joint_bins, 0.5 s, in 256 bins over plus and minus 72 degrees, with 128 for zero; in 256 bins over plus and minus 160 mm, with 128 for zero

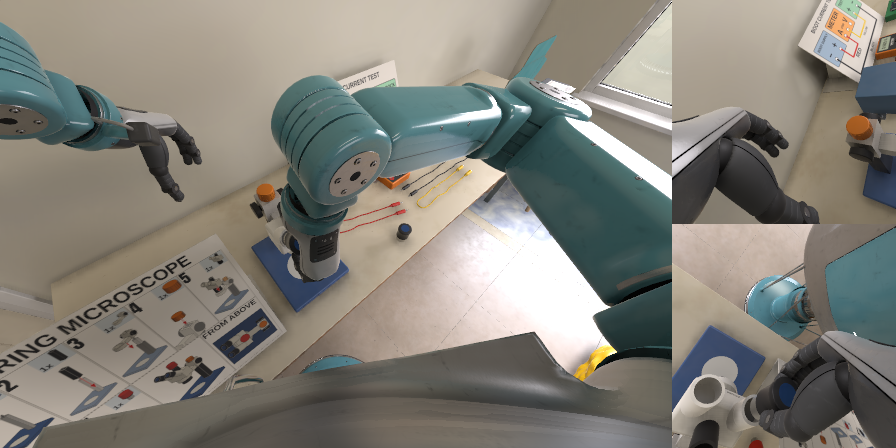R joints 91 15 -76 129 86 -92 -87, 324 15 294, 61 37 -70, -72 -12 -68, 30, tips 15 23 124, 20 68 125, 4 67 125. L joints 111 56 -93 127 68 -78 69, 468 198 335, 0 0 -100, -100 9 0, 74, tips 15 -3 125, 21 -91 126, 4 -91 126. Torso joints 324. Base. Camera 133 -12 609, 56 -9 -82, -16 -99 0

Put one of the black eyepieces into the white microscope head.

127 128 126 126 126 129 126 40 128 128 128 128 128 128 128 128 128 128 128 128 128 128 128 128 195 128 128 128 128 128 128 128 128 128 128 128 128 128
